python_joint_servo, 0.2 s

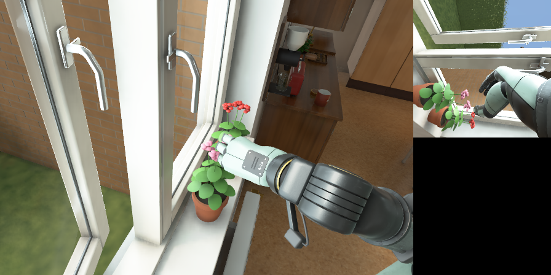R joints -71 118 58 58 -60 -83 -4, 398 422 1314, 65 -49 -58, 67 72 14, 34, tips 15 22 124, 21 71 126, 4 71 125, -12 72 122. Torso joints 679. Camera 78 705 1692, 67 -41 -62, -45 -89 10
arm.servo_j([-1.240, 2.053, 0.058, 0.058, -1.048, -1.443, -0.065])
arm.gripper.move(0.034)
arm.move_thumb(0.015, 0.022, 0.124)
arm.move_index(0.021, 0.071, 0.126)
arm.move_middle(0.004, 0.071, 0.125)
arm.move_ring(-0.012, 0.072, 0.122)
torso.move(0.679)

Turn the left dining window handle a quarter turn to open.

arm.servo_j([-1.309, 2.025, 0.083, 0.083, -1.111, -1.391, -0.133])
